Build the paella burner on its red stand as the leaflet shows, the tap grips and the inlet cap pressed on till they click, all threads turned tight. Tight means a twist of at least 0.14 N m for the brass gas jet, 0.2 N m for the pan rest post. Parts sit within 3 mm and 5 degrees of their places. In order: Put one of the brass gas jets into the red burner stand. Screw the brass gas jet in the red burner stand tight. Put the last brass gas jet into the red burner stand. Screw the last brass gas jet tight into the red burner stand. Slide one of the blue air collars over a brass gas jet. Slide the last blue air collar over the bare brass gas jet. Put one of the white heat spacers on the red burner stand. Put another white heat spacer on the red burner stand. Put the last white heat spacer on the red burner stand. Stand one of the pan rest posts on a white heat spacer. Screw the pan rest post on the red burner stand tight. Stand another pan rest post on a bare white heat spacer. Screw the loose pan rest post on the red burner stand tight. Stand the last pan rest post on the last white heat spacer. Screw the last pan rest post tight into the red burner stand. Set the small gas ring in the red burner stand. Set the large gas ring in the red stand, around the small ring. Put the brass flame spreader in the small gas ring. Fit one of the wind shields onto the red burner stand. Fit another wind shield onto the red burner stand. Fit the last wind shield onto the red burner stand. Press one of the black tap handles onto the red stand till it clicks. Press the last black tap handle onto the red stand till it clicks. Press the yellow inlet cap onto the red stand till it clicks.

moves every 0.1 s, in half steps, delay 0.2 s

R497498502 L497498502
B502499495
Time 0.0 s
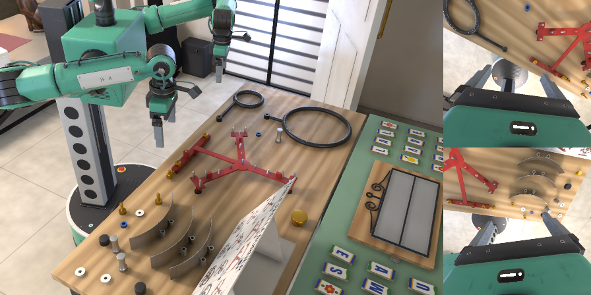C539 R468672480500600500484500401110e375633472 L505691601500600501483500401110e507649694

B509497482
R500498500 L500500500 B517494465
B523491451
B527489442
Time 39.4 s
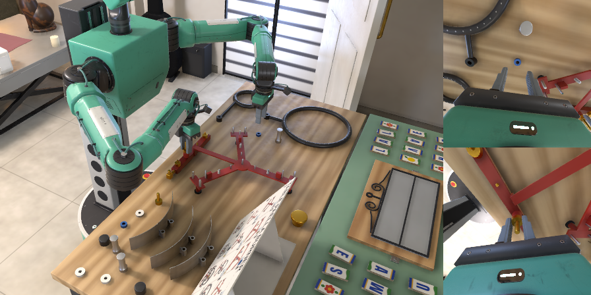C539 R475741547499600500559500419022e438691463 L547736591500600500452500412042e544676685

R499498503498606496500e500508500
R499498503498606496500
R499498503501606497500
R499498503501606497500
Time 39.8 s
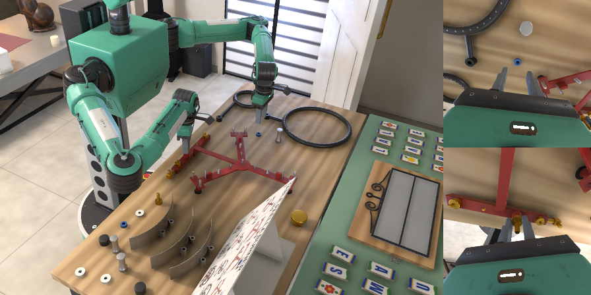C539 R475741547499600500481500402022e438694464 L547736591500600500452500412042e544676685

R499498503499606498500
R499498503501606497500
R499498503500606496500e496512502
R499498503498604496500
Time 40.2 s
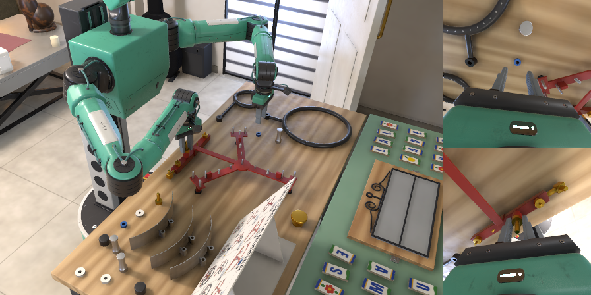C539 R475742547499600500415499447022e437698465 L547736591500600500452500412042e544676685

R499498503501580497500
R499498503501550497500
R499498503501524497500
hold
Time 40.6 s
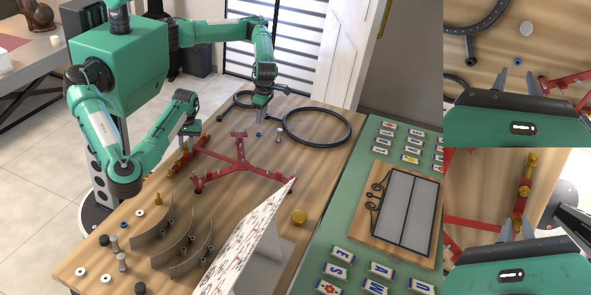C539 R475742547499600499401499515022e437701465 L547736591500600500452500412042e544676685

hold
R499498503500500500510
hold
hold
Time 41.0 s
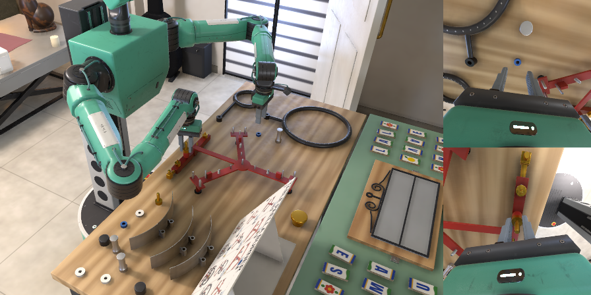C539 R475742547499600500402499518023e437701465 L547736591500600500452500412042e544676685

hold
R497500499502492499500
R497500499500454500500
R498498501500414500500
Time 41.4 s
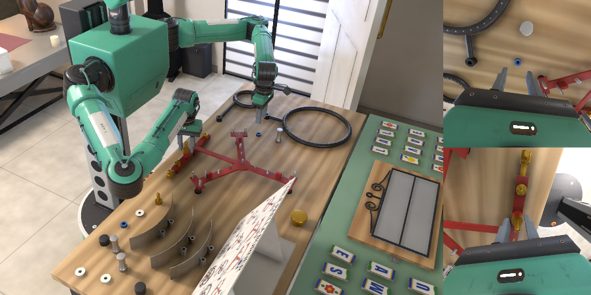C539 R475742548499600500401499516032e437701465 L547736591500600500452500412042e544676685

R498498501500398500500e502478495
R497498499500394500500
R497498499501392502500
R497498499499392503500
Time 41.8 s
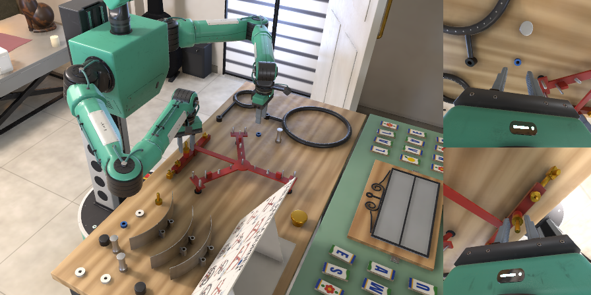C539 R475741548500600500416500446032e437697464 L547736591500600500452500412042e544676685

R500498500498396501500
R498498501501394502500
R497500499501394502500
R499500498500394500500e501482497
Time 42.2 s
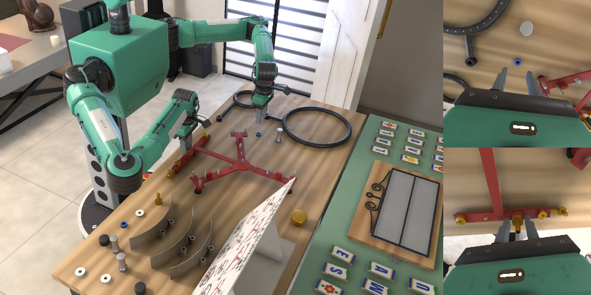C539 R475741548500600500482500402032e437695464 L547736591500600500452500412042e544676685

R498498501498394501500
R498498501498394501500
R498498501501392502500
R497498499501392502500
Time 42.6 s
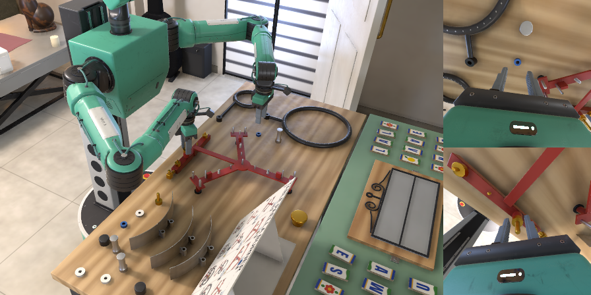C539 R475741548500600500550500414032e438692464 L547736591500600500452500412042e544676685

R497498499500394500500
R497498499498394501500
R498500501499394503500e504482500
R498500501501394502500
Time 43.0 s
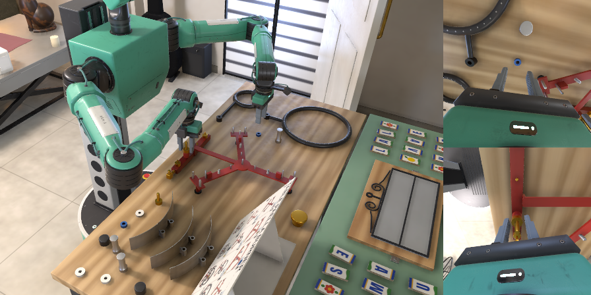C539 R475741547500600500598500479032e438689463 L547736591500600500452500412042e544676685

R500498500500394500500
R497498499500394500500
R497498499501394502500
R498498501501394502500
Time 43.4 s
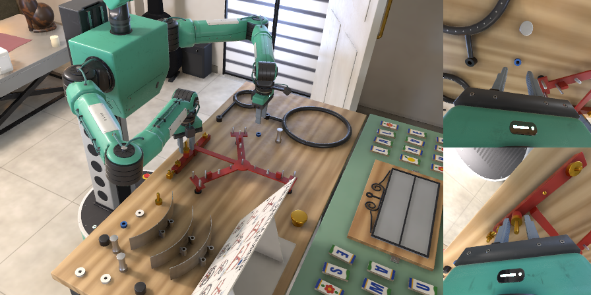C539 R475742547500600500576500565032e439685463 L547736591500600500452500412042e544676685

R498498501500394500500
R498498501500392500500
R497498499500394500500e500486500
R497500499498398501500
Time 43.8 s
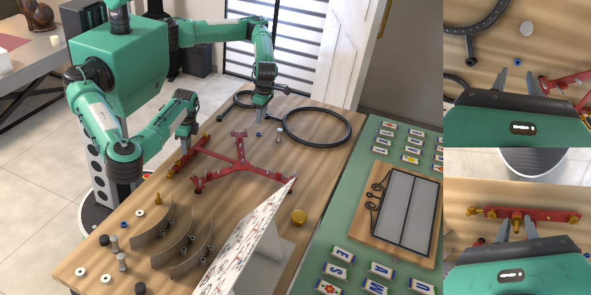C539 R475741548500600500515500599032e439684463 L547736591500600500452500412042e544676685

R498500501499420503500
R500498500501446502500
R500498500502474499500
R497498499500492500500
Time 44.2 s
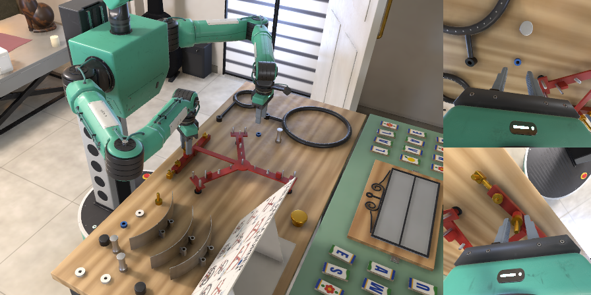C539 R475741547499600500446500584032e439681463 L547736591500600500452500412042e544676685

hold
R498498501500500500484
hold
hold
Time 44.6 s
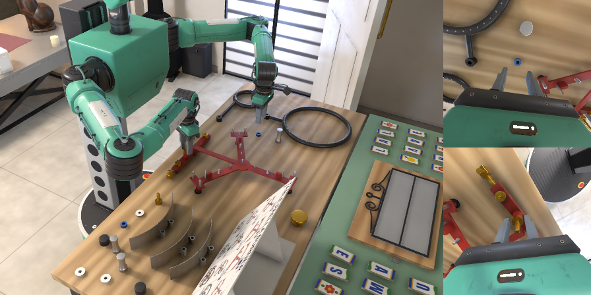C539 R475741548499600500443500582023e439681463 L547736591500600500452500412042e544676685

hold
R498500501499508498491
R498500501499546498500
R498500501501584497500e496506497
R498500501501602497500
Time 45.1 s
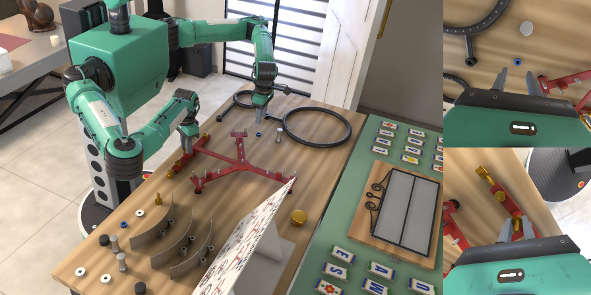C539 R475741548500600500445500583022e439681463 L547736591500600500452500412042e544676685

R498500501499604498500
R498500501499604498500
R498500501499604498500
R498500501499604498500e500506500
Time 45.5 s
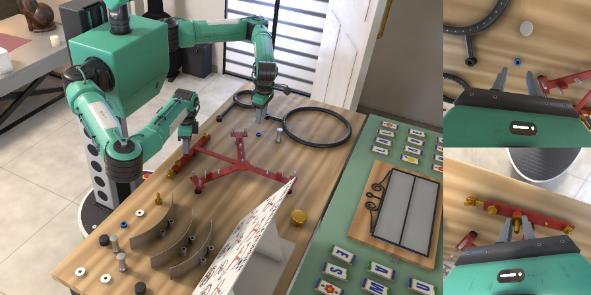C539 R475741547499600500513500599022e439683463 L547736591500600500452500412042e544676685

R498500501499604498500
R498500501498606496500
R499500503498606496500
R499500503499604498500
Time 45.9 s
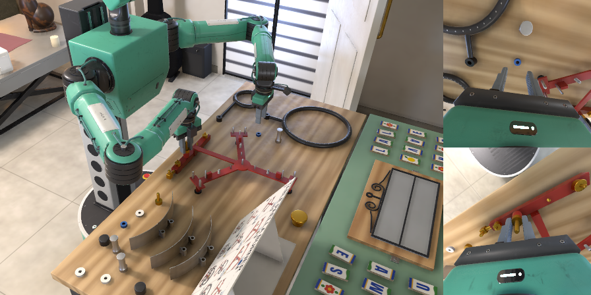C539 R475741547499600500580501560022e439685463 L547736591500600500452500412042e544676685

R499500503501604497500
R499500503501604497500
R499498503501604497500e498508501
R499498503501604497500
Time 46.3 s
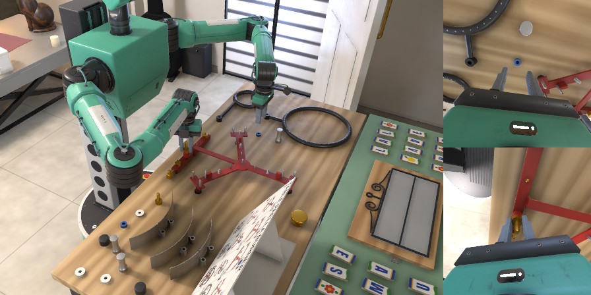C539 R475742547499600499596500473022e438689463 L547736591500600500452500412042e544676685

R501498502500604496500
R501498502500604496500
R501498502500604496500
R501498502499604498500
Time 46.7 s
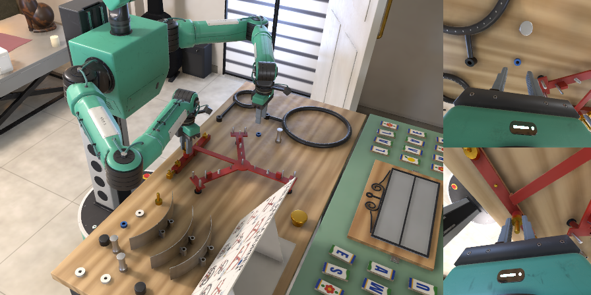C539 R475742547499600500556500417022e438691463 L547736591500600500452500412042e544676685

R501498502499606498500e499512503
R501498502500604496500
R501498502498604496500
R501498502499604498500
